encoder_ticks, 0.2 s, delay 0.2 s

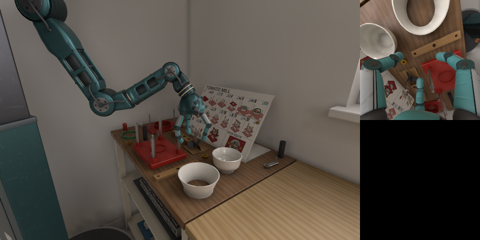R joints 60 20 100 -16 -82 -159, 283 -415 138, -1 -2 -100, -10 99 -2, 80, tips 0 -49 153, 42 24 153, -42 24 153. Torso joints 722. Base. Camera -310 -681 420, 84 44 -32, 46 -89 -1
2729,2274,3185,1862,1116,239,80,0,-49,153,42,24,153,-42,24,153,722,0,0,2048

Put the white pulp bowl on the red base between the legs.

2737,2327,3070,1871,1188,239,96,0,-58,153,50,29,153,-50,29,153,722,0,0,2048
